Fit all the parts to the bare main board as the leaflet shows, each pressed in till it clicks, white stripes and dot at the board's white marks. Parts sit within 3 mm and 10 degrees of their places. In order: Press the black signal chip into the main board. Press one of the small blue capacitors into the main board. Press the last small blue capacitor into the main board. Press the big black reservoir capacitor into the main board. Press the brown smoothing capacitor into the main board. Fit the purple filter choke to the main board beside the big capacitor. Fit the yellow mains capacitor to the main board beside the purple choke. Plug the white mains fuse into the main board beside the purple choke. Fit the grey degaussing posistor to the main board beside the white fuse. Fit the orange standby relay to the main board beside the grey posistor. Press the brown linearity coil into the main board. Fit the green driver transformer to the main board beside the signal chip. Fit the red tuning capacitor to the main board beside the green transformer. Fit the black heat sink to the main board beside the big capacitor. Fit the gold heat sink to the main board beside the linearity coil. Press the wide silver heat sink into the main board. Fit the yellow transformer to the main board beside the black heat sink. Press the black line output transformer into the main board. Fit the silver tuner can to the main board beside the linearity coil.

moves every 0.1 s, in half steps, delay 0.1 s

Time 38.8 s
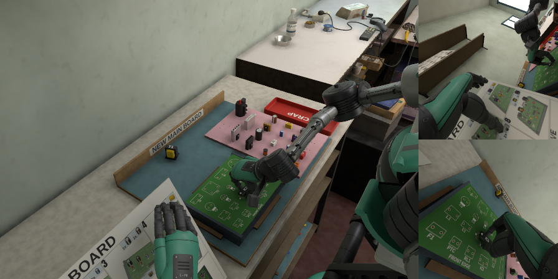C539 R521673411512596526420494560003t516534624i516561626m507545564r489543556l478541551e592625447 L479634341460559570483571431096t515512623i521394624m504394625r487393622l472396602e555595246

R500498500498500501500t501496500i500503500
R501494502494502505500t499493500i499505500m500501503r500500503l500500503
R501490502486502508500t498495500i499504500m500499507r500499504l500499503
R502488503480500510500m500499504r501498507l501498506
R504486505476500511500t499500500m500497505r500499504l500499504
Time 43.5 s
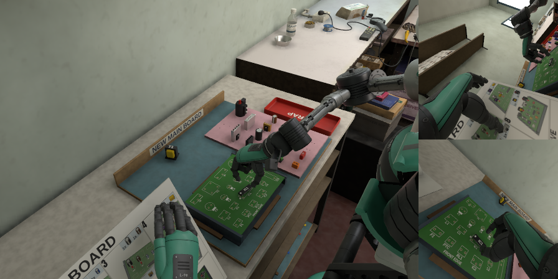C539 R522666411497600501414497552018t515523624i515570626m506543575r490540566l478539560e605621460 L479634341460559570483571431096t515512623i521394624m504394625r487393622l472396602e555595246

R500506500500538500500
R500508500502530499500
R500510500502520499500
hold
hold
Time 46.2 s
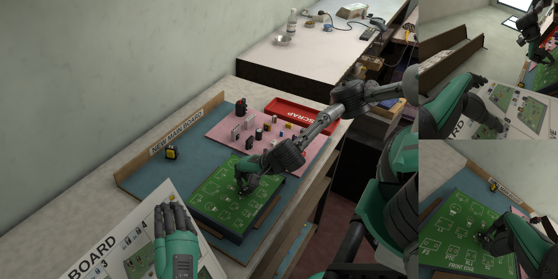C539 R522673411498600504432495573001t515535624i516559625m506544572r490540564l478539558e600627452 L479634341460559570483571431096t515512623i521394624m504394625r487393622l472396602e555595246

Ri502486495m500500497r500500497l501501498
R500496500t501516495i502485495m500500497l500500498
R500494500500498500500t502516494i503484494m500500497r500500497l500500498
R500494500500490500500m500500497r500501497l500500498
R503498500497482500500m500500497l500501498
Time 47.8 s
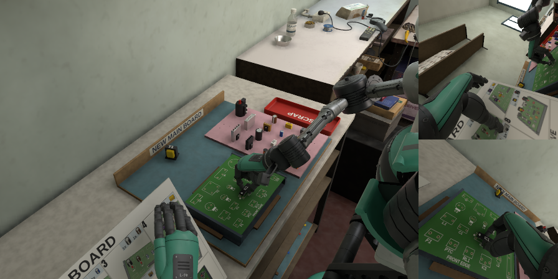C539 R522673411495600505422493563001t515536624i516559625m507545563r490542556l478542551e603625456 L479634341460559570483571431096t515512623i521394624m504394625r487393622l472396602e555595246

R500506500500502500500
hold
hold
hold
hold
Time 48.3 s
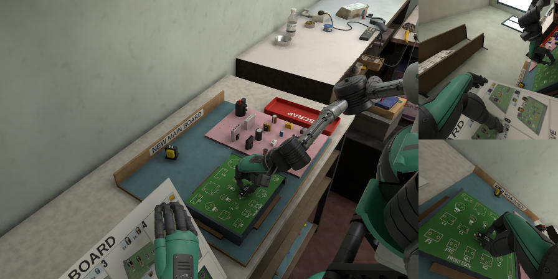C539 R522674411495600505423493564002t515535624i516560625m507545563r490542556l478542551e603626455 L479634341460559570483571431096t515512623i521394624m504394625r487393622l472396602e555595246

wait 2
R500504500t502508498i501492498
R500506500t499500500i500499500
Rt500499500i500501500
R500506500t500498500i500502500
Ri500502500
Rt501497500i500502500
R501502502t501493501i500504500m500499504r500500503l500498503
Rt501491501i499504500r500499504l500499503
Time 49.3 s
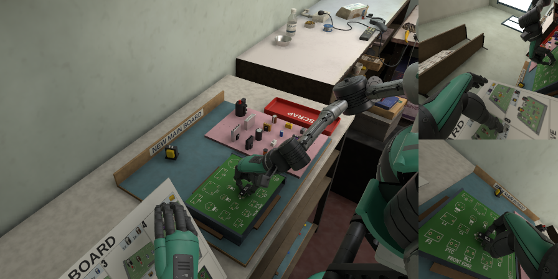C539 R522674411495600505423493564005t514534623i516563626m507545563r490542556l478542551e603626455 L479634341460559570483571431096t515512623i521394624m504394625r487393622l472396602e555595246

R500496500t501490501m500499508r500498507l501498506
R502490499t500491501m500500505l501499503
R502482499t500495501r500500504
R500480500500496500500t500501500m500500502r500500502l500500502
R498486501502484499500t500503500m500500502r500500502
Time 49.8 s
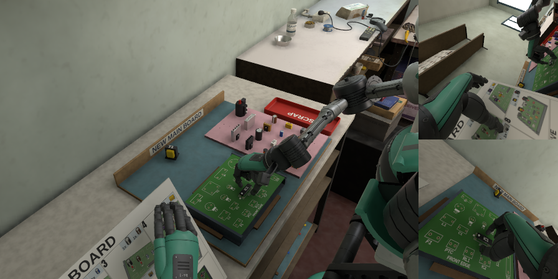C539 R522671411495600505423493563017t515523625i515566626m507544570r490540563l478540556e602625455 L479634341460559570483571431096t515512623i521394624m504394625r487393622l472396602e555595246

R498494501502468499500t500504500r500500502
R501498502500460497500t500502500m500500502r500500502l500500502
R503500500499460498500m499500502e523476531
R502500499499460498500l501500501
R500498500499458498500l501499501
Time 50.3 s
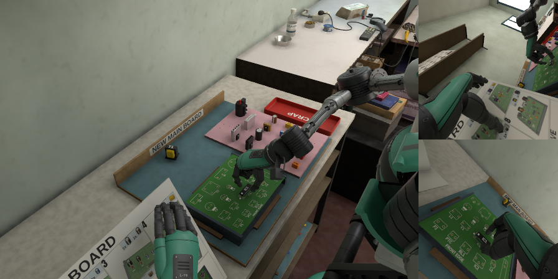C539 R522670411495600504408494538013t515527625i515566626m506543573r490540566l478540559e606621460 L479634341460559570483571431096t515512623i521394624m504394625r487393622l472396602e555595246

R500498500500458500500m500500501
R501498502500460500500
R501500502500460497500
R500500503500460497500
R498500501499460498500
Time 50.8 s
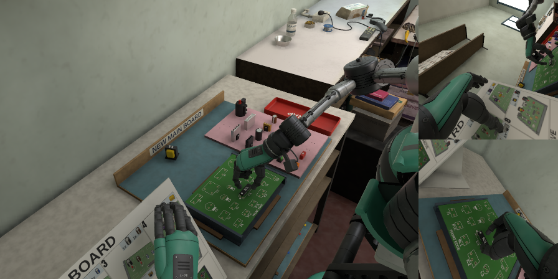C539 R522670411496600503400496502013t515527625i515567626m506543574r490540566l479539560e611616466 L479634341460559570483571431096t515512623i521394624m504394625r487393622l472396602e555595246

R500500500499458498500
R500498500499458498500e502470513
R501498502500460500500
R501500502502460499500
R500502500500460497500
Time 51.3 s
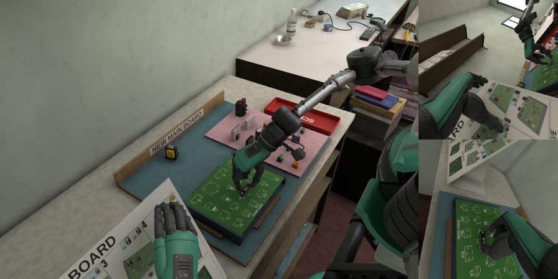C539 R522670411497600502406498466013t515527625i515567626m506543574r490540566l479539560e612610470 L479634341460559570483571431096t515512623i521394624m504394625r487393622l472396602e555595246

R497498500499460498500
R498498501499460498500
R501500502500458497500
R501500502500458497500
R500500500500460497500
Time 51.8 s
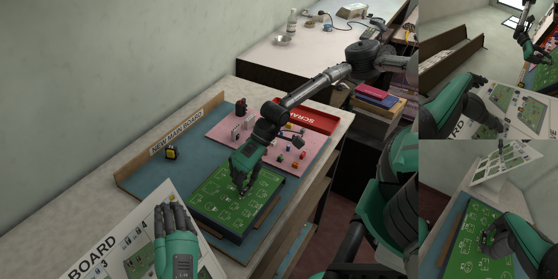C539 R522670411499600501422500438013t515527625i515567626m506543574r490540566l479539560e610605470 L479634341460559570483571431096t515512623i521394624m504394625r487393622l472396602e555595246

R499500498500462497500
R500500500500474500500
hold
hold
hold
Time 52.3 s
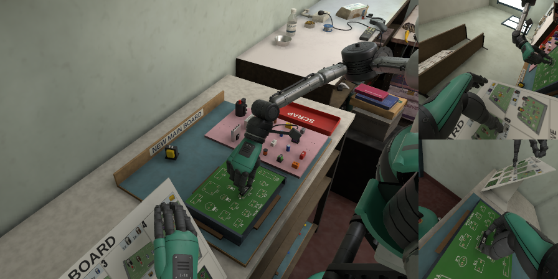C539 R522670411499600501441500419013t515527625i515567626m506543574r490540566l479539560e607606469 L479634341460559570483571431096t515512623i521394624m504394625r487393622l472396602e555595246

hold
R500502500
R498504501
R498508501
R500510500
R500514500
R500516500
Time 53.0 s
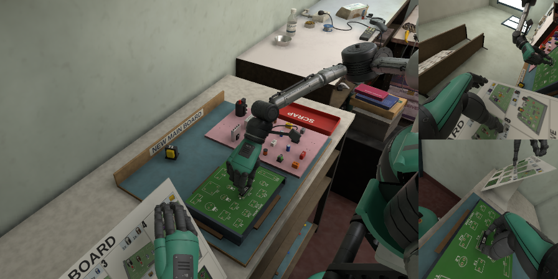C539 R522671411499600501440500420013t515526625i515566626m506543574r490540566l479539560e607606468 L479634341460559570483571431096t515512623i521394624m504394625r487393622l472396602e555595246

R500520500t499502499i499500500
R501522502
R501524502i499501500
R501524502t500504499
hold
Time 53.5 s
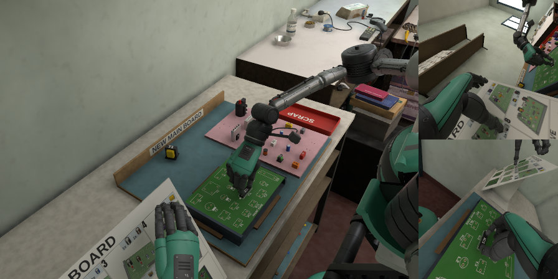C539 R522673411499600501441500420014t515525625i515565625m506543574r490540566l479539560e607607468 L480634341460559570483571431096t515512623i521394624m504394625r487393622l472396602e555595246

Rt500506499i500499500
Rt501512498i501493499m500500498r500500498l500501498
Rt501518496i502487497m500500497r500500497l501500497
Rt502521494i503484495r500500498l501500498
R501514504t501516496i502490497m500500499
R502506503t500506498i500502500m500500502r500500501l500500501
